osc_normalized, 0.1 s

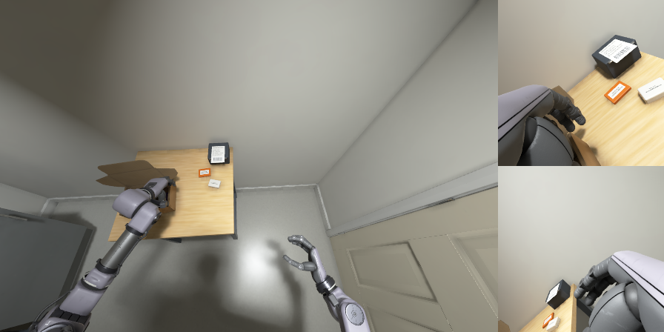R 299 -123 191, 17 97 -17, 98 -18 0, 50, tips 15 14 124, 23 79 126, 5 80 125, -14 80 122, -35 80 109. L 412 421 166, 1 0 -100, -98 -20 -1, 75, tips 15 -2 125, 25 -92 126, 5 -93 125, -15 -92 122, -37 -91 108. Base. Head 12 60. Camera 225 14 875, 49 10 -87, 21 -98 0

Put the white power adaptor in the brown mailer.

[0.000, 0.000, 0.000, 0.000, 0.000, 0.000, -0.04, 0.000, 0.000, 0.000, 0.000, 0.000, 0.000, 0.000, 0.000, 0.000, 0.000, 0.000, 0.000, 0.000, 0.000, 0.000, 0.083, -0.113, -0.033, 0.001, -0.001, -0.036, -0.49, 0.000, -0.016, 0.002, -0.001, 0.007, -0.004, 0.000, 0.000, 0.000, 0.000, 0.000, 0.000, -0.002, 0.008, 0.006, 0.000, 0.000, 0.000, 0.000, 0.000]
